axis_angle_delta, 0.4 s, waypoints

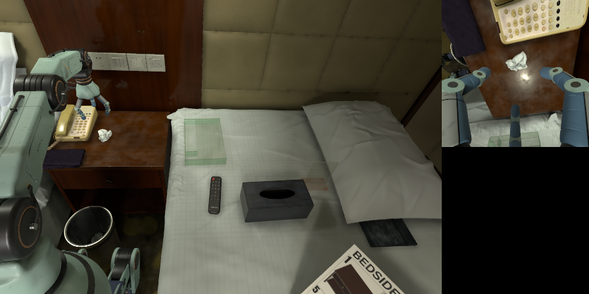R 675 72 685, -1 -1 -100, 77 -64 0, 94, tips 0 -55 147, 48 27 146, -48 27 146. Base. Camera -297 -386 1444, 70 -9 -71, -6 -100 7

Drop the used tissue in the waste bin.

position: 0.0 0.0 -7.2; rotation: 0.19 -0.98 -0.08 0.1; gripper: 9.4; thumb: 0.0 0.0 0.0; index: 0.0 0.0 0.0; middle: 0.0 0.0 0.0
base: 0.0 0.0 0.0
